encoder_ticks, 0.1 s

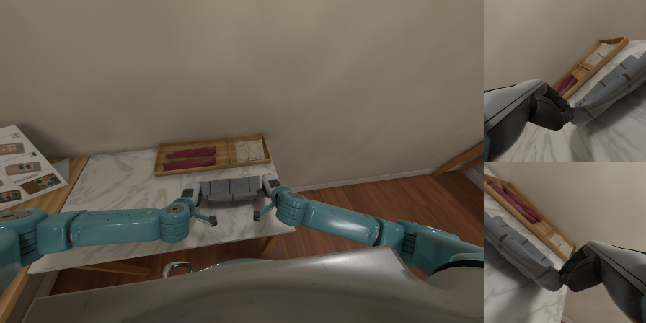R joints 18 38 -63 122 -13 -76 71, 374 -136 969, 19 0 -98, 98 1 19, 0, tips 12 47 122, 19 54 124, 4 56 126. L joints 50 38 -99 121 -5 -83 98, 374 119 969, 18 0 -98, -98 0 -18, 0, tips 17 -45 122, 21 -56 126, 5 -50 122. Torso joints 485. Base. Camera 97 -9 1534, 60 -8 -79, -13 -99 0
2254,2477,1333,3439,1898,1180,2858,0,12,47,122,19,54,124,4,56,126,2618,2482,917,3425,1991,1101,3164,0,17,-45,122,21,-56,126,5,-50,122,485,0,0,2048

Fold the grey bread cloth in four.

2225,2479,1319,3425,1868,1199,2881,0,19,71,108,20,36,115,5,45,119,2589,2476,898,3408,1962,1106,3183,0,20,-70,108,19,-33,114,5,-45,119,484,0,0,2048
